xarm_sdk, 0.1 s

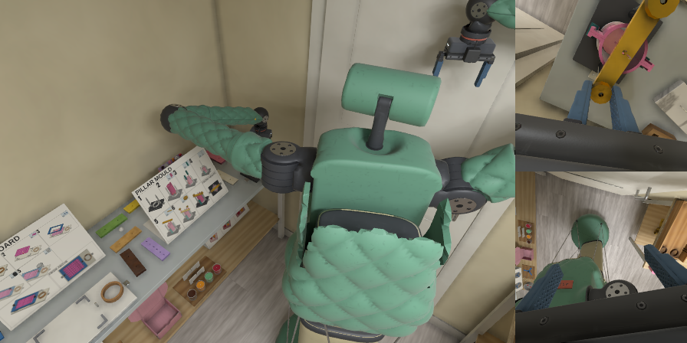R 347 -235 782, 0 0 -100, 0 -100 0, 110. L 715 456 136, -1 0 -100, 17 99 0, 25. Base. Camera -651 135 1289, 70 18 -69, 21 -98 -4
right.set_servo_cartesian([347.2, -234.8, 782.1, 179.9, 0.1, 0.0])
right.set_gripper_position(850)
left.set_servo_cartesian([714.7, 455.8, 135.9, -179.9, -0.6, 170.2])
left.set_gripper_position(195)
base.move(0.0, 0.0, 0.0)

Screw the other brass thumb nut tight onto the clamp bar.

right.set_servo_cartesian([347.4, -234.8, 782.2, 180.0, 0.1, 0.0])
left.set_servo_cartesian([715.8, 455.8, 136.0, -179.7, 0.1, 142.7])
left.set_gripper_position(2)
